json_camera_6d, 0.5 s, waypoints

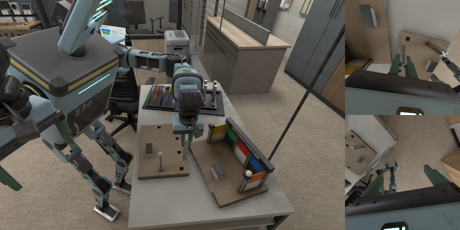R -265 91 367, 0 77 64, -41 58 -70, 110. L 55 113 720, -1 78 63, -100 4 -6, 16. Base. Camera 699, 1 -77 -63
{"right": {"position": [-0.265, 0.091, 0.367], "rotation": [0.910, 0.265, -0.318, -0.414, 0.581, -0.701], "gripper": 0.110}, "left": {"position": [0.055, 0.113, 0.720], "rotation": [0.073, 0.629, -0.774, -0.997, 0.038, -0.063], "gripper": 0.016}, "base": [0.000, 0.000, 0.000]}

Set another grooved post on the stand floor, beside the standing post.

{"right": {"position": [-0.265, 0.091, 0.367], "rotation": [0.910, 0.265, -0.319, -0.414, 0.581, -0.701], "gripper": 0.110}, "left": {"position": [0.040, 0.144, 0.705], "rotation": [0.084, 0.623, -0.778, -0.996, 0.049, -0.069], "gripper": 0.000}, "base": [0.000, 0.000, 0.000]}
